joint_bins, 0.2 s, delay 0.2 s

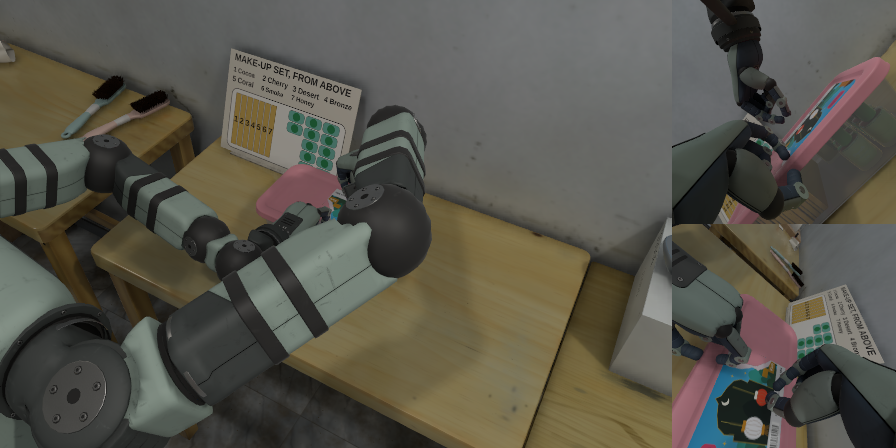R joints 113 30 56 75 33 -35 -96, 591 -124 117, 0 -1 -100, 35 94 -1, 0, tips 14 32 102, 14 48 103, 6 37 60, -8 34 53. L joints 72 1 81 96 -6 100 -86, 522 -102 76, 56 5 -83, -83 -7 -56, 7, tips 17 -25 91, 18 -51 92, 5 -38 53, -8 -36 47. Torso joints 619. Base. Camera -13 -536 795, 57 42 -71, 59 -81 -1

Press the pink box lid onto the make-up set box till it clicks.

135 131 123 123 131 117 123 38 128 128 128 128 128 128 128 128 128 128 128 128 128 128 128 128 128 128 128 0 128 128 128 128 128 128 128 128 128 128 128 128 128 128 128 128
